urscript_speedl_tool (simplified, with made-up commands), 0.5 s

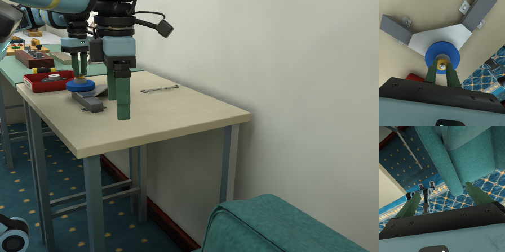R -123 194 636, 0 100 0, 32 0 -95, 110. L -378 282 1280, 0 100 0, -57 0 -82, 23. Base. Camera 380, 1 35 94, 100 -3 0

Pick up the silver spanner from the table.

right: speedl(in_tool([0.000, 0.000, 0.000, 0.00, 0.00, 0.00]), a=5)
right: rq_move(0)
left: speedl(in_tool([0.034, -0.069, -0.054, 0.00, -0.01, -0.27]), a=5)
left: rq_move(189)
set_base([0.000, 0.000, 0.000])
